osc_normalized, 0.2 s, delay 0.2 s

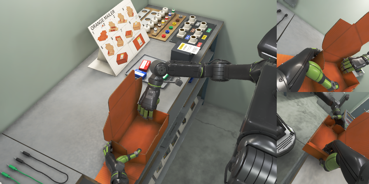R 472 -116 855, 1 -10 -99, -1 99 -10, 9, tips 16 38 121, 21 62 123, 4 63 123, -12 64 122, -28 66 109. L 487 110 870, -4 -98 -19, -100 3 7, 96, tips 32 19 118, 21 -114 120, 4 -113 121, -12 -114 117, -27 -105 102. Base. Camera 119 696 1797, 34 -66 -67, -89 -46 0

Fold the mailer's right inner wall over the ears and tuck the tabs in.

[0.002, -0.011, 0.004, 0.164, 0.009, 0.001, 1.00, 0.001, 0.021, -0.013, 0.001, -0.027, -0.006, 0.006, -0.017, -0.006, 0.000, -0.015, 0.000, -0.001, -0.017, 0.000, 0.000, 0.000, 0.000, 0.000, 0.000, 0.000, -1.00, 0.000, 0.000, 0.000, 0.000, 0.000, 0.000, 0.000, 0.000, 0.000, 0.000, 0.000, 0.000, 0.000, 0.000, 0.000, 0.000, 0.000, 0.000]
